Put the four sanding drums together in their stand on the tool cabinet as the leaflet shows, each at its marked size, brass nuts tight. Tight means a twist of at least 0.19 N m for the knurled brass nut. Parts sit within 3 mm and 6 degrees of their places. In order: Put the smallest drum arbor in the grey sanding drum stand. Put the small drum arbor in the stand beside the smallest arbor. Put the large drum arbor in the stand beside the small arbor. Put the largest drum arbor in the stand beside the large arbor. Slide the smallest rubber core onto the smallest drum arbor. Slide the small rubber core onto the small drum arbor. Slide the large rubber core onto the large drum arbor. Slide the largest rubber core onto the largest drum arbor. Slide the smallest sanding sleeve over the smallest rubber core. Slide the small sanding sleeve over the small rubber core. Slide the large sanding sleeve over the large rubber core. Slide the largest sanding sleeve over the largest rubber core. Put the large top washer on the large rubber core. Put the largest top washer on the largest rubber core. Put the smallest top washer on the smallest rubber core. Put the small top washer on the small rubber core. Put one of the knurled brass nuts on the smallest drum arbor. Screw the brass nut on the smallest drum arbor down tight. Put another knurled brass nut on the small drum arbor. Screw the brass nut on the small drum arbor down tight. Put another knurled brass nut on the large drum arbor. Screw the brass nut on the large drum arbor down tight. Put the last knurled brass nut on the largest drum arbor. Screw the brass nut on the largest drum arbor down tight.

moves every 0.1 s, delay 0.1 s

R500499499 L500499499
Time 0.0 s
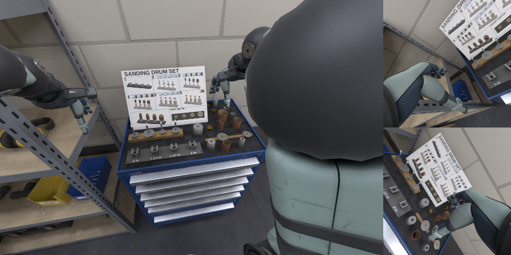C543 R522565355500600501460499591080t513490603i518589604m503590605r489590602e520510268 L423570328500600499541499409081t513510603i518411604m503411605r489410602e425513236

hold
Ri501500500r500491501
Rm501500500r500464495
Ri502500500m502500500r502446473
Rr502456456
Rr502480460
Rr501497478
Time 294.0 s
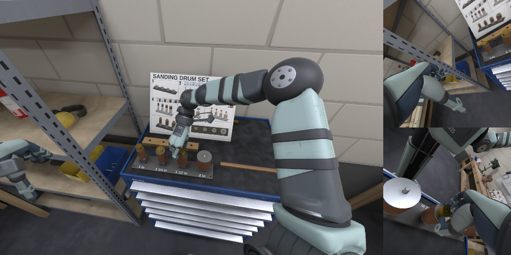C544 R489612332500600500469500405019t514517591i514561591m506537562r492533555e542533312 L421571286500600500541500409081t513510603i518411604m503411605r489410602e401522204

hold
R502499499
Rt500501500i500499500
R501499500t501504500i501495500
R501499500t501505500
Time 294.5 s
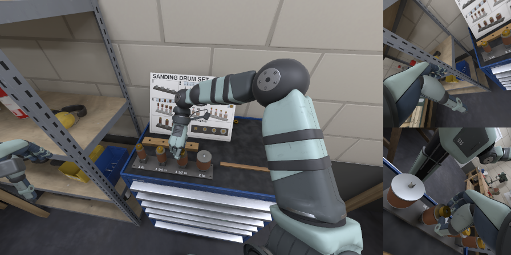C543 R489611333500600500473500404019t514518591i514561591m506537562r492533555e541533312 L420570286500600500540500409081t513510603i518411604m503411605r489410602e401523204

R502499500i500495500
Ri500495500
Ri499500500
Rt500501499i501497499m500500499r500500499
Rt500505497i501493496m500500497r500500498
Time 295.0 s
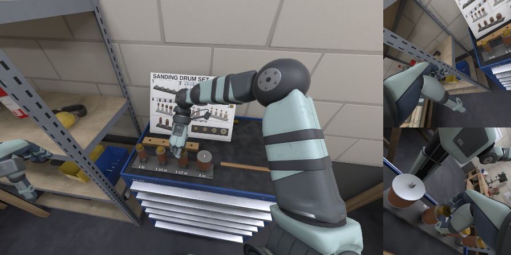C543 R490611333500600500472500404012t515522591i514556592m506537562r492533555e541532312 L421571286500600500540500409081t513510603i518411604m503411605r489410602e401523204

R501500499500502500500t500508496i502490495r500500497
R501500499500519500500m500500497
R501499500500540500500t501510496i502490496m500500497r500500498
R503499500500549500500r500500498
R503499499500551500500t502510497m500500497r500500498
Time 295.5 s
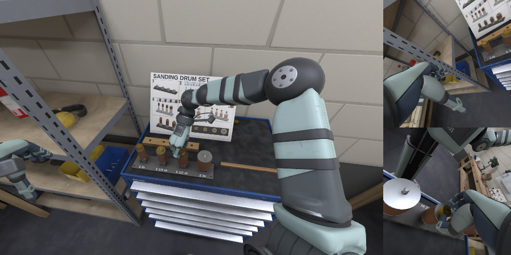C543 R490612333500600500445500417011t514523590i515555591m506537558r492533552e550532312 L421571286500600500540500409081t513510603i518411604m503411605r489410602e401523204

R502499499500551500500i501489496r500500498
R501499499500551499500e533497487
R501500499501551499500m500500498r500500498
R501500499501551500500
R501500498500552500500
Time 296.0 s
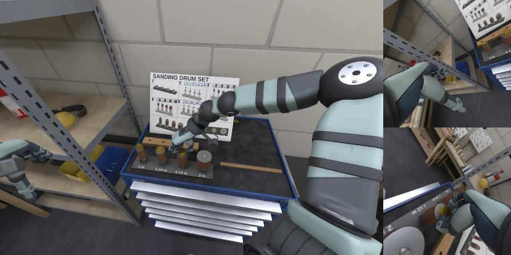C543 R490611333500600500400500509011t514523591i515555591m506537555r492534549e570528304 L420570286500600500540500409081t513510603i518411604m503411605r489410602e401522204

R501500498500552499500m500501498r500501499
R501500498501551499500e462475486
R501500498501551499500e455484494
R500500499500551499500e447490497
R500500499500551500500r500501499
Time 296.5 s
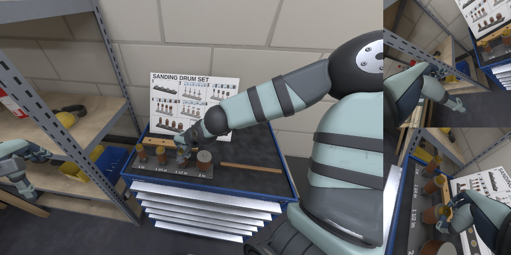C543 R490611333500600500452500588011t514523591i515555591m506538553r492534548e551519298 L420571287500600500540500409081t513510603i518411604m503411605r489410602e401523205

R500500499501552499500
R501500498501552499500
R500500498500552500500
R501500499500552500500
R501500500500552500500
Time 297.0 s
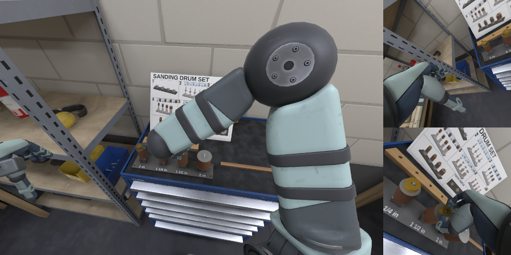C543 R491611333500600500537500593011t514523591i514555592m506538553r492535547e526518292 L421571287500600500540500409081t513510603i518411604m503411605r489410602e401522205

R501500499500552500500e459520496
R501501499500551500500e461523495
R500500500500549500500e468529506
R500500500500532500500
hold
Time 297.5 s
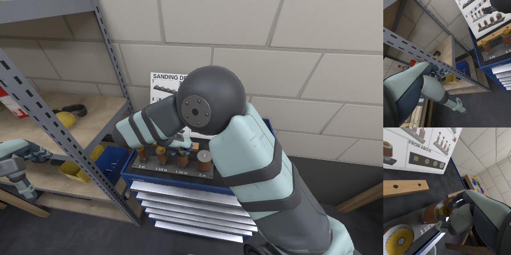C543 R490611333500600501599500516011t514523591i514555592m506538553r492535547e504532292 L421571287500600501541500409081t513510603i518411604m503411605r489410602e402522205

R502500499499501500500
hold
hold
hold
hold
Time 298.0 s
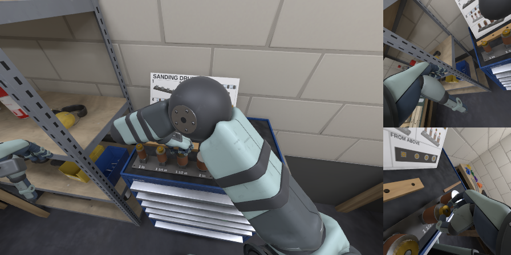C543 R490612333500600500599500512011t514523591i514555592m506538553r492535547e503532292 L421571286500600500540500409081t513510603i518411604m503411605r489410602e401523205

R502500500500499500500t501506498i501494498
R502500500500498500500t500501500i500499500
Rt500499500i500501500
R501500500500496501500
R502500500500478501500t500498500i500501500e510486493
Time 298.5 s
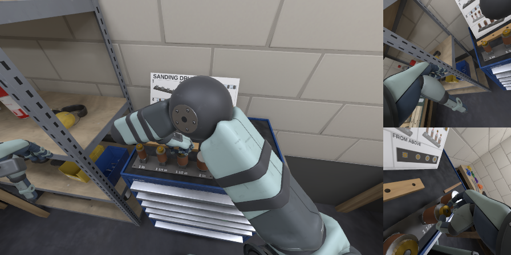C543 R490612333500600500599500514013t514522591i514556592m506538553r492535547e504531292 L421571286500600500540500409081t513510603i518411604m503411605r489410602e401523205

R502500500500459500500
R502499498500451500500t499495501i499504500e529475494
R502498498500449501500t499495499i499505499m500499504r500499504
R502499500500449501500t500498499m500498506
R501500500500449501500t500500499m500499507r500500505
